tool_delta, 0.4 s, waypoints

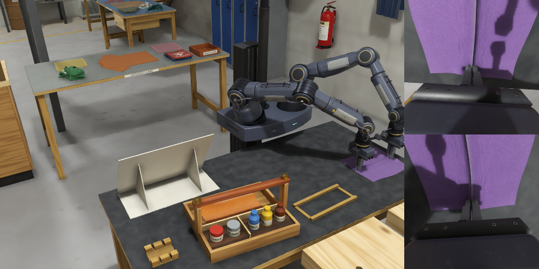R 692 1046 1540, 0 100 0, 44 0 -90, 4. L 881 1046 1633, 1 100 0, -44 1 90, 3. Base. Camera 1060, -2 48 88, 100 4 0

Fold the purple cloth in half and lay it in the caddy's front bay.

R499500503500500500497 L500501503500500500497 B500500500
